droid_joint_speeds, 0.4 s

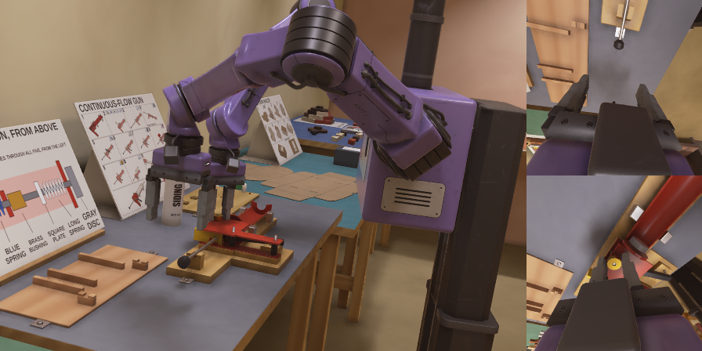R joints 139 3 28 113 -24 -42 118, 429 -93 76, 0 0 -100, -84 -54 0, 29. L joints 135 44 40 114 -43 -78 -29, 460 210 145, -1 -1 -100, -98 19 0, 87. Torso joints 769. Base. Camera 227 1367 492, 7 -98 -21, -99 -10 12

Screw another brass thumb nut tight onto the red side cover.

[0.11, 0.24, 0.07, 0.07, -0.05, -0.23, -0.32, 0.69, 0.00, 0.00, 0.00, 0.00, 0.00, 0.00, 0.00, 0.07, 0.002, 0.000, 0.000, 0.000]
